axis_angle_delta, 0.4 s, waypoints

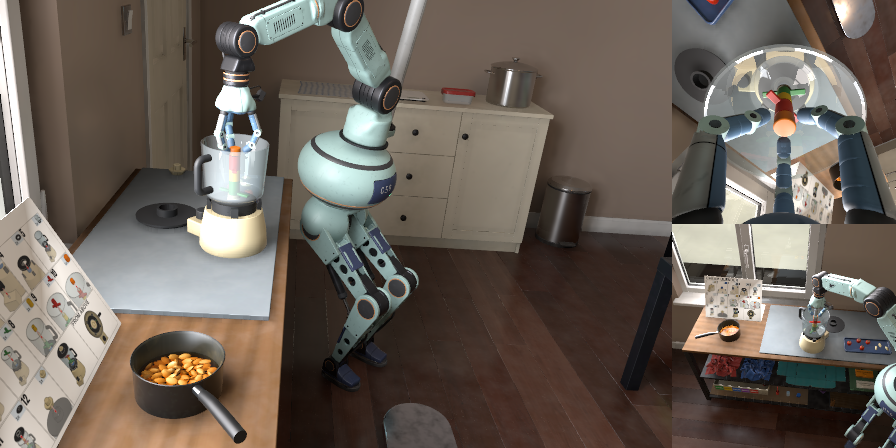R -55 -620 272, 1 0 -100, 88 -48 1, 37, tips 0 -26 145, 23 13 145, -24 13 146. Base. Camera 931 -1665 694, -50 77 -39, 82 57 9

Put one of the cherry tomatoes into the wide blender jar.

position: 0.0 0.0 0.8; gripper: 3.3; thumb: 0.0 0.3 -0.1; index: -0.6 -0.4 -0.2; middle: 0.7 -0.4 -0.3
base: 0.0 0.0 0.0
